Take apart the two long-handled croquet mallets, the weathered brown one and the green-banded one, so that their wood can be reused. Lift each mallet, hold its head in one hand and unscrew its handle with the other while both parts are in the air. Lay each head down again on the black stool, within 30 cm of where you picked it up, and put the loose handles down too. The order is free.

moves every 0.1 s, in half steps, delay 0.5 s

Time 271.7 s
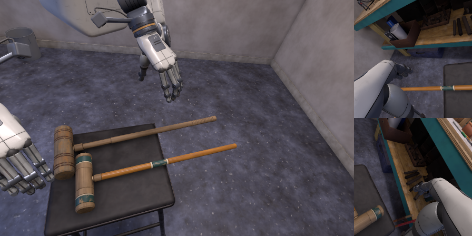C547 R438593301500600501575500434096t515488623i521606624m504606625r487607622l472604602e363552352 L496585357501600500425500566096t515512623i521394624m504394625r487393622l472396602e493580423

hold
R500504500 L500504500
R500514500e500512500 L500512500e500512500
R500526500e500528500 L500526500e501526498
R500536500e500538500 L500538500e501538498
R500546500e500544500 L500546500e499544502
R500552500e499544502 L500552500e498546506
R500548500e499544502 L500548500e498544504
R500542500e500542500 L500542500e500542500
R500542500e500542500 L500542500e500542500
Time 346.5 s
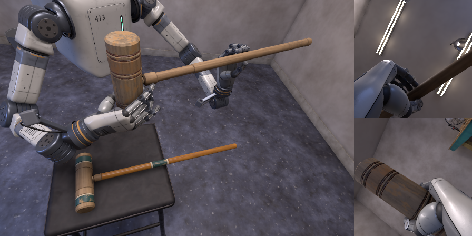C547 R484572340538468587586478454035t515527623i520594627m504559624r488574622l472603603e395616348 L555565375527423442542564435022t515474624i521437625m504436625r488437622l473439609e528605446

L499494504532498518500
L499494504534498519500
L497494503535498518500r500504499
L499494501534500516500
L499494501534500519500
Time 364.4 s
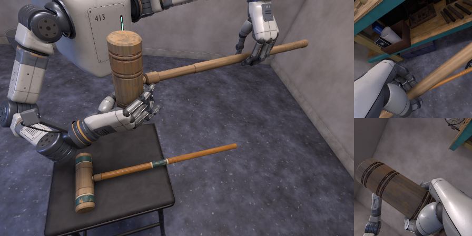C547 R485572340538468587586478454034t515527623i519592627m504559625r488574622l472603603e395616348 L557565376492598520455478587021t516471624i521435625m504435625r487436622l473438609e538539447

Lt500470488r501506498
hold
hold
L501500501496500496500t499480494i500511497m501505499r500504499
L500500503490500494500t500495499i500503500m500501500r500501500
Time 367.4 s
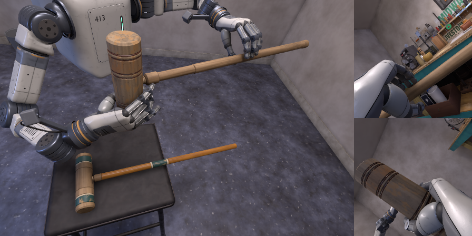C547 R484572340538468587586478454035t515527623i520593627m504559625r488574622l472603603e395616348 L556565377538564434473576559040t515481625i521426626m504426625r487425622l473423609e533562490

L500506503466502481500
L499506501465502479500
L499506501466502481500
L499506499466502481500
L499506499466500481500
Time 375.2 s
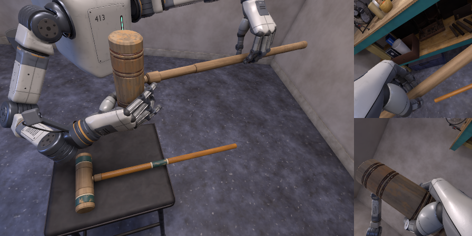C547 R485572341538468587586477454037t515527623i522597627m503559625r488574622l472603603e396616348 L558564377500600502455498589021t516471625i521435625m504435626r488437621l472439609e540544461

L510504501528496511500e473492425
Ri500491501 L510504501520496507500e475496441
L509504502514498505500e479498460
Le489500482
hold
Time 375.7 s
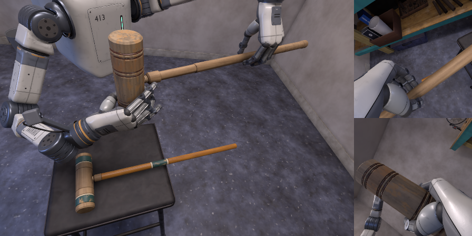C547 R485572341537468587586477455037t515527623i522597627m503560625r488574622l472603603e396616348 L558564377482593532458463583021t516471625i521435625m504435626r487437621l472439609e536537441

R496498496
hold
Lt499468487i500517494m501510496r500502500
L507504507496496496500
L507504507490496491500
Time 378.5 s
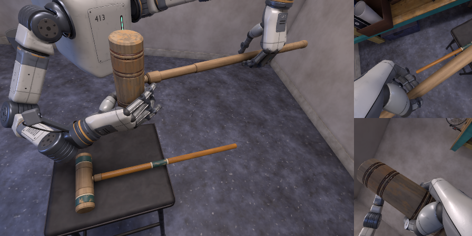C547 R485572341538467587586477454035t516528623i519595627m503560624r488574622l472603603e396616349 L558564376476587544460450577021t516471624i522435626m505435626r487436622l472439609e531535427

hold
L497500500497498497500t499484495i499508498m500505498r501503499
L494500500490498494500t501500500i500501500m500501500r500501500
Rt499518495i501492501m501491497 L493498502481500488500t500502500i500498500m500498500r500498500l500498500
R500498503501498499500 L492498503475500486500t501503500i500496500m500496500r500496500l500495500e527502575
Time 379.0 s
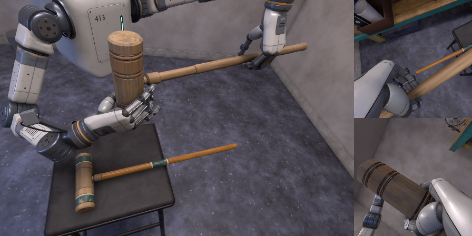C547 R484572340538468586586477454036t515527623i520596627m503559624r488574622l472603603e395616349 L558565375476587543458450576021t515471624i522435625m505435626r487436622l472439609e530536426

L493498505471500485500t501509499i500489499m500491499r500489499l499487500
L495498506468500482500i500491500l499486500
R500496500 L495498506468500482500t500505500i499495500r500494500l500490500
L495500506468502482500i499500500
L496500504468502482500
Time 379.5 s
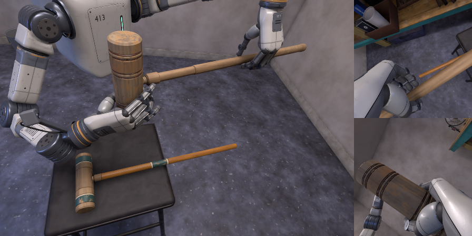C547 R484572340538468587586477454036t515526623i521595627m503559624r488574622l472603603e395616348 L557565375482592535455461580025t514474625i522434626m504434626r487435622l472438609e534537433

L498502506466500481500t500499500
L496502507466500481500
L496502507468500482500
L495502506468502482500
L496502504468502482500
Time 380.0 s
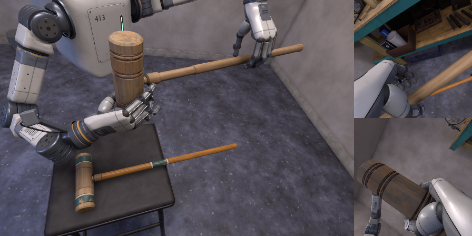C547 R484572340538468587586478454035t515527622i521595627m503559625r488574622l471603603e395616348 L557565375498600506452494587041t515482624i521425625m504425625r487425622l472424609e539540454

L498502506468500482500
L498502506468500482500e487524550
L498504506468500482500
L498504506468500482500
L499504504468500482500
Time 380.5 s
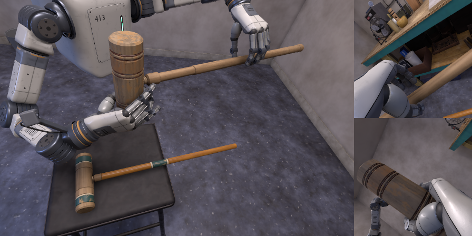C547 R484572340538468587586478454035t515527622i521595627m503559625r488574622l471603603e395616348 L556565375516595475455530584041t515481624i521426625m504425625r487425622l472424609e540548471

Rt498516496m502490495 L499502504466500481500
L499504504468500479500
L499506504469500481500
L500504503468500482500
L499504501466500481500
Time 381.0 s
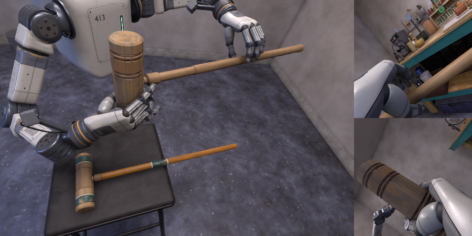C547 R484572340538468587586478454035t515527622i521595627m503559625r488574622l471603603e395616348 L556566376531579448462561570041t515481624i521426625m504425625r487425622l472424609e536556484

L500504503466500481500
L500504503466500481500
L499504501466500481500
L499504501466500481500e506524484
L499504501466502481500
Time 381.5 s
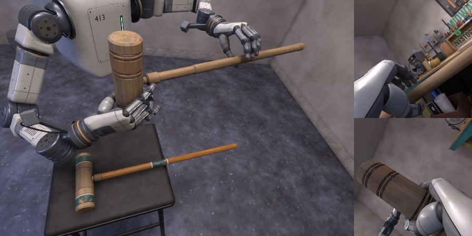C547 R484572340538468587586478454035t515527623i521595627m504559624r488574622l471603603e395616348 L556566376543554428476584548041t515481624i521426625m504425625r487425622l472424609e533564490

L499502501468502479500
L497506500468500479500
L499506499466500481500
L500506500466500481500
L500504500469500481500
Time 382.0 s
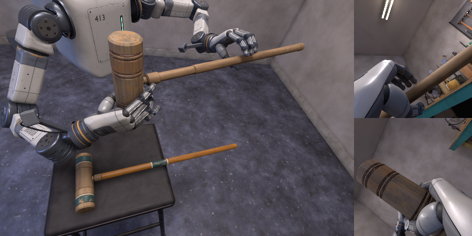C547 R484572340538468587586478454035t515527623i521595627m504559624r488574622l471603603e395616348 L556566376550521416492598520040t515481624i521426625m504425625r487425622l472424609e533572489

L500504497469500481500
L501504499472500483500
L500504500478500489500
L500502500485500492500
hold
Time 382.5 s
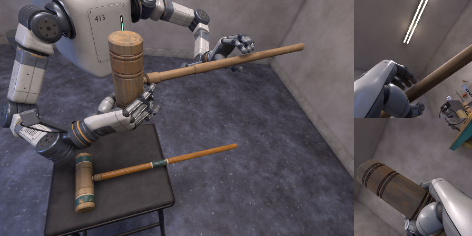C547 R484572340538468587586478454035t515527623i521595627m504559624r488574622l471603603e395616348 L556567376550485415511599489040t515481624i521426625m504425625r487425622l472424609e535581480

Rt499517496i500492501m501491497 L500500500499500499500
hold
hold
L499502501t500495500i500504500m500505500r501506500l500505500
L497504503
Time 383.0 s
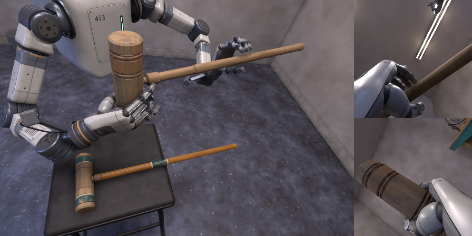C547 R484572340538468587586478454035t515527623i521595627m504559624r488574622l471603603e395616348 L556567376546463420522593470040t515481624i521426625m504425625r487425622l472424609e536589471

L497504503500498500500i500504500r500506500l500505500
Lt500496500i500504500m500505500r500506500l500505500
Lt500496500i500504500r500506500l500505500
Lt500496500i500504500m500505500r500506500l500505500
Lt500496500i500504500m500505500r500506500l500505500
Lt500496500i500504500m500505500r500506500l500505500
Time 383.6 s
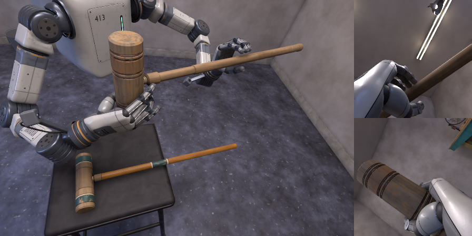C547 R484572340538468587586478454035t515527623i520595627m503559625r488574622l471603603e395616348 L556567376546462420522593469034t515478624i521428625m504429625r488429622l472427609e536589470

Lt500501500i500504500m500505500r500501499l500505500
Li500504500m500505500l500505500
Li500505500m500499500l500505500
Lt500499500i500505500l500505500
Lt500497500i500501500m500501500l500501500
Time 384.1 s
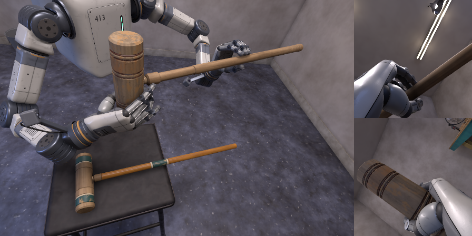C547 R484572340538468587586478454035t515527623i520595627m503559625r488574622l471603603e395616348 L556567376547462420522593470023t515473624i521434625m504435625r487437622l472435609e536589471

Rm501489495 Lt500492498i500501499m500503499l500501500
Li500501499
Lt500498500i500501500m500499500l500501500
Lt500503500i500500501m500496500r500499500l500500499
Lt500505500i500497500m500494500r500496500l500498500
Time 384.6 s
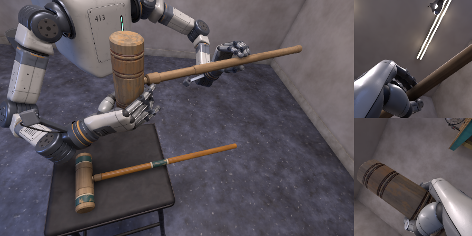C547 R484572340538468587586478454035t515527623i520595627m503559625r488574622l471603603e395616348 L556567376547462420522593470021t515475625i521440626m504438625r487438621l472442609e536589470

Lt500507500i500495500m500493500r500494500l500498500
Li500489499m500492500r500492500l500487500
Lt500501500i500492500l500490500
Lt500498500r500496500l500491500
Lt500497500l501495500
hold
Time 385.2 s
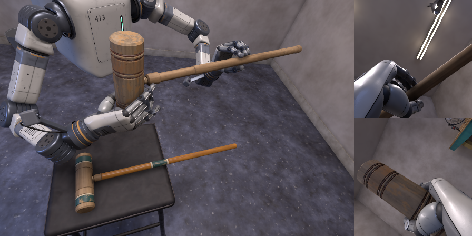C547 R484572340538468587586478454035t515527623i520595627m503559624r488574622l471603603e395616348 L556567376547462420523593470023t515476625i521439626m504436625r487437621l472441609e536589471

L500500503
L499502504499502501500
L499502507500504503500
L498502506500504503500
hold
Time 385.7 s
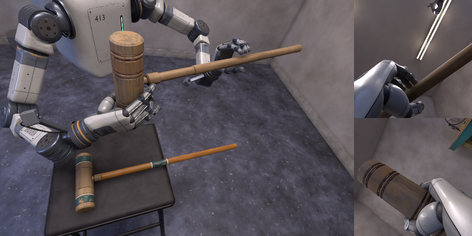C547 R484572340538468587586478454035t515527623i520595627m503559624r488574622l471603603e395616348 L556567376547462420522593470035t515479625i521429626m504429625r487428621l472428610e536589471

hold
hold
hold
Lt500494500i500506500m500504500r500504500l499504500
hold
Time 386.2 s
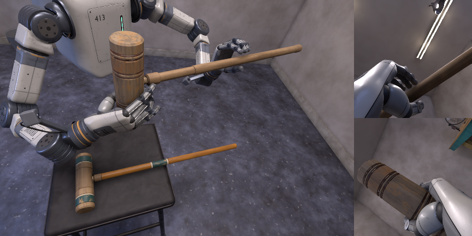C547 R484572340538468587586478454035t515527623i520595627m503559624r488574622l471603603e395616348 L555568377546463419520593469034t515478625i521429626m504429625r487428621l473426610e536589472

Lt500494500i500506500m500504501r500504500l500504500
Lt500494500i500506500m500504501r500504500l500506500
Lt500500499i500501500m500505500r500504500
Lm500506499r500504500l500506500
Lt500500499m500506499r500504500l500506500
Lt500495499i500504499m500500499r500507500l500505500
Lt501489498i500506498m500500499
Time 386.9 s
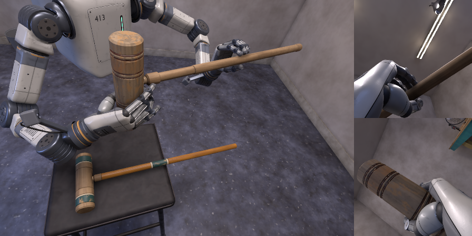C547 R484572340538468587586478454035t515527623i520595627m503559624r488574622l471603603e395616348 L555568377546463419520593469024t515473625i521434626m504433626r487432621l472430610e536589472

Lt501485497i499508498m500500499r500501500
Lt501485497i499506499m500503500r501502499
Ll500501499
Lt501487497m500503499l500502499
Li500506498
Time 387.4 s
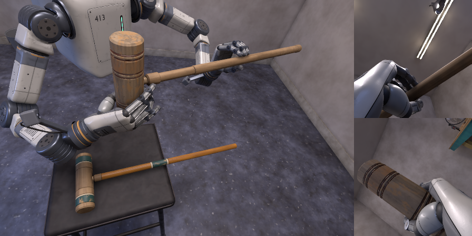C547 R484572340538468587586478454035t515527623i520595627m503559624r488574622l471603603e395616348 L555568377546463419520593469023t515475624i521437625m504437625r487438622l472439610e536589472

Ll500501500
L500500503501500501500t502479494i500510497m500504499r500503499
L500500503506500505500t503469488i499515494m500506497r500504498l501502500
L500498503513500509500t503468487m500507497r500505498
L499496504521500513500t503468488i499517494m500508497
L499494504526502515500r500504499l500503499
L500494503531502517500
Rt497517496m502490496 L500494503532502518500t503468487
L500494503532500521500
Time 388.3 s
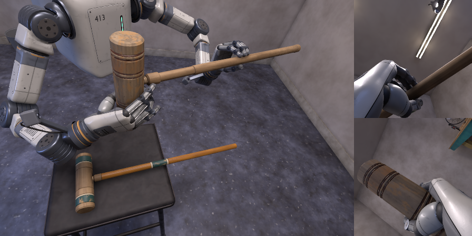C547 R484572340538468587586478455035t515527623i520594627m503559624r488574622l471603603e395616348 L556568378547465419519594471019t515472624i521438625m504438625r488438622l472439609e536589473

L503492503532500521500
L503492503532500518500
L504492504532500518500
L506492502531500519500
L506492502531500519500t501470488r501505498l500502500
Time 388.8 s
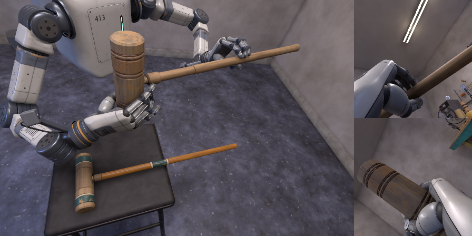C547 R485572340537468587586478455035t516527623i519593627m503559624r488574622l471603603e395616348 L556568378549493413506600495018t515472624i521438625m504439625r487439622l472440609e534581483

R500500497500504497500 L504492501532500521500t500480492i500512496m500504499r501503499l501505499
L503494500532502518500t500490496i500514494l500501500
R500498500 L503492500531502517500i499515494m500502500l500501500
R500498500 L503492500528500517500t500489496m500503499
L503492500529500518500t501488495
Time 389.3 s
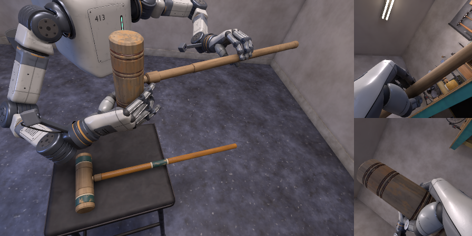C547 R484572340537468587587478455034t515527623i520592627m504559624r488574622l471603603e395616348 L556568378548528417489596525003t517462622i520444624m504443623r487441621l472439609e532572492

Re500500500 L504496498532500518500t502487495i500514494m500503499e509468487
Rt500518496i501496501m500491497 L504496498534500516500t502486495i501515494
L503494500532500518500
R500498500500502500500 L501496499534502519500t501486494m501503499
L503496497534502519500t501485493
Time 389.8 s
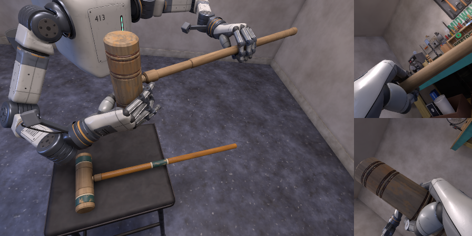C547 R484572340537467587586477455034t514527623i521592627m505559624r488574622l471603603e396616348 L557567378540557429474582551000t515455620i520447624m504447622r488444620l473443609e532565493

Rt502518496 L503496497532502518500
L503494497532500518500t502485494m500504499
L503494497532500518500
L504494496532502518500i495512495
R499500501 L504496496531502517500t503485493m500505498
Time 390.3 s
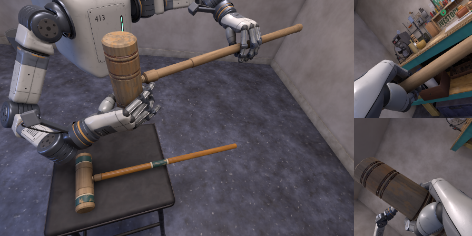C547 R485572340537467587586477454035t513527623i521593627m504559625r488574622l472603603e396617349 L558567379528581450462558572000t515454621i525450623m504449622r488444620l473443609e535557487

Rt504518496 L503498497528500514500i494512494
L501498499520500510500
L501498499512500508500t504485493i494512494
hold
Li497514493
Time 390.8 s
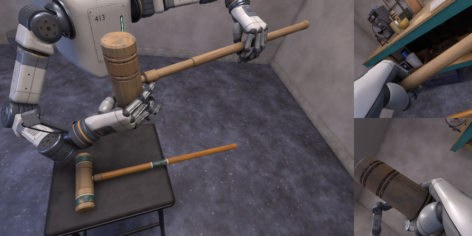C547 R485572340538466586585477453035t513527623i522593627m504559625r488574622l472603603e396617349 L558567379513596477455527585000t515453621i526452623m504449623r488444620l473443609e539550475

Lm501505498
Lt506485494
L500498500499500499500
L500500500496500496500t507485493i497514493
L501500499491500492500i497515493m500506497
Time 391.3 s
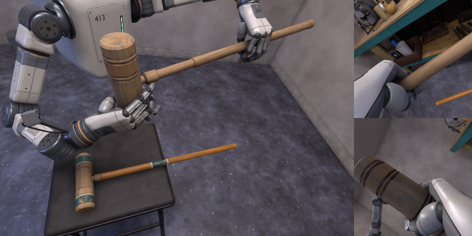C547 R485572340539466586585477453035t514527623i522593627m504559625r488574622l472603603e396617349 L558567378504600492453508588000t513452621i523452623m504449624r488444620l473443609e540546466

Rt504518496i499494501 L501500496485500484500
L500502494480500480500i498516492e495510533
L500502494476500479500t509484493
L500500494473500479500m501506497
L498502493472500478500
L498500493472500478500i498516492
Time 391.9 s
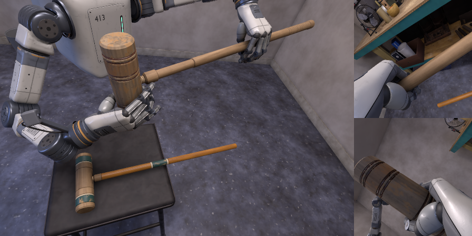C547 R485572340539466586585477453035t514527623i522593627m504559625r488574622l472603603e395617349 L558567378507599489453513587000t513452621i521452624m504449624r488444620l473443609e540546468

L498500493470502479500
L501498493471502482500m501507497
L501498493469502483500t510483492
L500498494469502483500
L501498496469502481500i497516491
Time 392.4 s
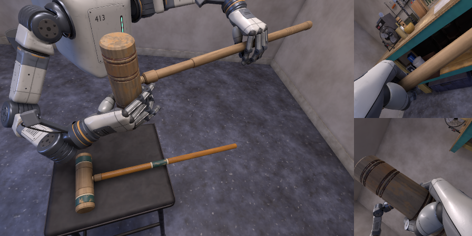C547 R484572340538466586585477453035t515527623i521594627m504559625r488574622l472603603e395617349 L560567376527591468458541581000t512452621i521453624m503449624r488444620l473443609e538551477

L501498496469502481500
L501498496469502483500
L501496496469502483500
L501494499468502482500t510483492
L501494499468502482500e498530496
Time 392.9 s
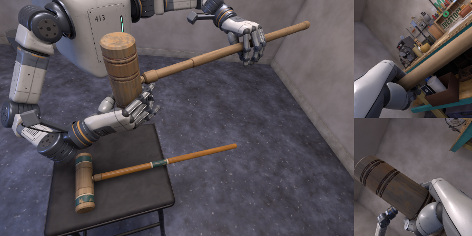C547 R484572340538466586585477453035t515527623i521594627m504559625r488574622l472603603e395617349 L560566373540572444469569566000t513452621i522454624m503449624r488444620l473443609e537559483

L500496497468500482500
L500496497468500482500t511483492
L500496497468502482500
L499492499469502481500i497516491
L499492499469502481500
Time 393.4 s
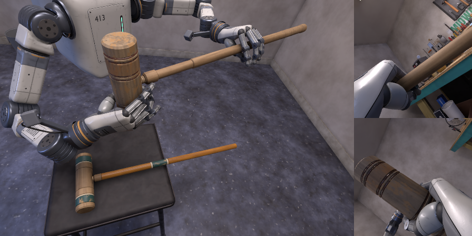C547 R484572340538467586586477454035t516527623i521594627m504558624r488574622l472603603e396617349 L561565371549546425483589543000t513452621i521454623m503449624r488444620l473443609e536569486

L497494500469502483500
L497496500471502485500i497517490
L497496500474500485500t506479489i498511495
L499498499481500488500
Rt500518496i500494501m500492497 L499498499488500492500t506479489
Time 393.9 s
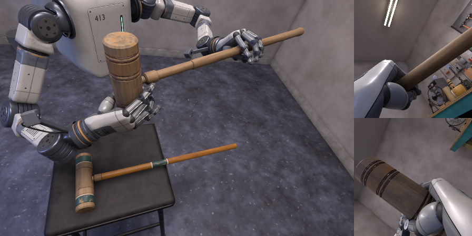C547 R485572340538467586586477454035t516526623i521594627m504558624r488574622l472603603e395616349 L561563370552514416500599516000t513452621i521454623m503449624r488444620l473443609e536578482

Li499513493
hold
hold
Lt505486494i499508497m501505498
Lt501497499i500502500m500501500
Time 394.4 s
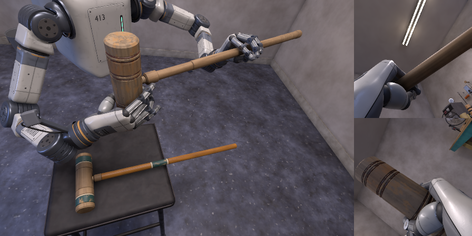C547 R485572340538467586586477454035t517526623i521594627m504558624r488574622l472603603e395616349 L560561370551485415513599491000t512451621i520453624m503449625r488444620l473443609e536585475

Lt500502500i500499500m500499500r500498500l500498500
Lt500503500i500498499m500497499r500496500l500496500
Lt501507500i500493499m500493500r500493500l500493500
Lt503525502i500477499m500484500r500481501l499486501
Lt506531502i500480501r500485501l500489501
Lt506530501i500484501m501488500r500492501l500491500
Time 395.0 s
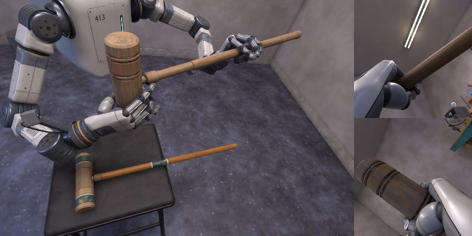C547 R484572340538467586586477454035t516526623i520594627m503558624r488574622l472603603e395616349 L560561370551483416515598489000t511452621i520452625m503448625r488444620l473443609e536586474

R499496501500500500500 Lt504520500
Rt499518495i502494501 Lt500501501i501497501
R500498500 Lt499492501r499501500l500499500
Lt498489501
Lt499491501
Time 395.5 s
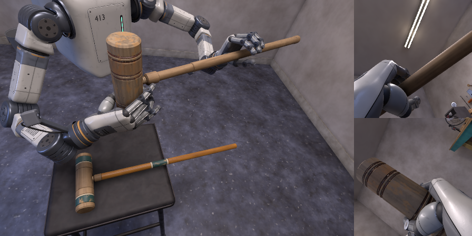C547 R485572340538467586586477454035t516526623i520594627m503558624r488574622l472603603e395616349 L560560370551483416515598489025t513474623i520434624m503434625r488427621l472429610e536586474

Lt499494500
L499500501
L499498501
L497498503
Lt500501500
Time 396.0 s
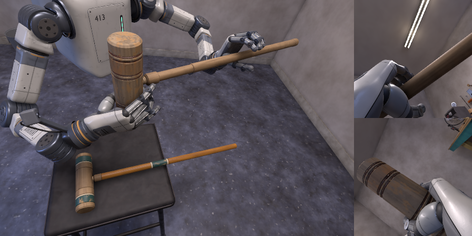C547 R485572340538468586586478454034t516527622i520594627m503558624r488574622l472603603e395616348 L560561370551483416515598489040t516483624i521428626m504428625r487427621l473425609e536586474

L499498504
Rt498517496 Lt500502500
L497498503
L497498503t500502500
L496498507
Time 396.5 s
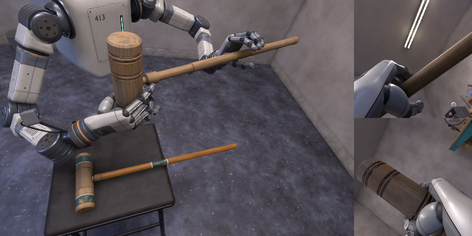C547 R484572340538467586586478454034t516527622i520594627m503558624r488574622l472603603e395616348 L560560370551483416515598489034t515477624i521428626m504428625r487427621l473425609e536586474

L495500512e501490511
L491502516
L490502518
L490504518t501500500
L490504518
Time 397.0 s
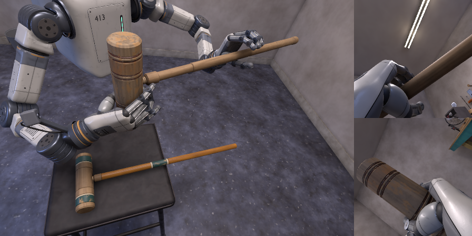C547 R485572340538467587586478454034t516527623i520594627m503558624r488574622l472603603e395616348 L559560371551483416515598489037t515480624i521428626m504428625r487427621l473425609e536586475

L488504519
L488504519t500499500
L488504516
L491502513t500498500
L495500509
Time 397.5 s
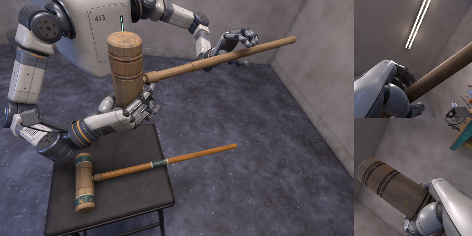C547 R484572340538467587586478454034t516527623i521594627m503558624r488574622l472603603e395616348 L557561375551483416515598489038t515481624i521428626m504428625r487427621l473425609e535584479

L498500506
hold
Lt499498500
L500500500
Lt499497500
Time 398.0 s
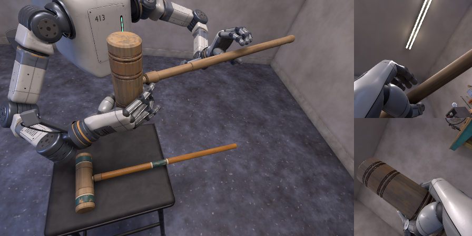C547 R484572340537467587586478454034t516527623i521594627m503558624r488574622l472603603e395616348 L554562379551483416515598489038t515481624i521428626m504428625r487427621l473425609e534583483

L499502501503500503500
L496502504506498508500
L496504507511498512500
L496506507512498513500
L496508507512496513500
L495506506512496513500
L496504504511498512500t501499499
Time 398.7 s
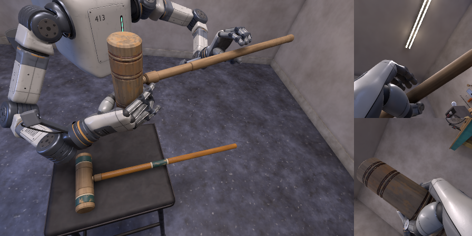C547 R484572340537467587586478455034t516527623i521594627m503558624r488574622l472603603e395616348 L554562380551485416514599491037t515480625i521428626m504428625r487427621l473425609e534582484

L498502506507498507500
hold
hold
Lt499500500i500504500m500503500r500502500l500502500
Lt500501501i500506500m500505500r500505500l500504500
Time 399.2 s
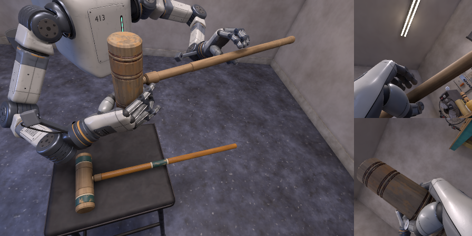C547 R484572340538467587586478454034t515527623i521594627m503558624r488574622l472603603e395616348 L553565381555501416501600501036t514480625i521428626m504428625r487427621l473425609e532579488

Li500507500m500505500l500505500
Li500507500m500505500r500505500l500505500
Li500507500m500505500r500505500l500505500
Li500507500m500505500l500505500
Li500507500m500505500r500505500l500505500
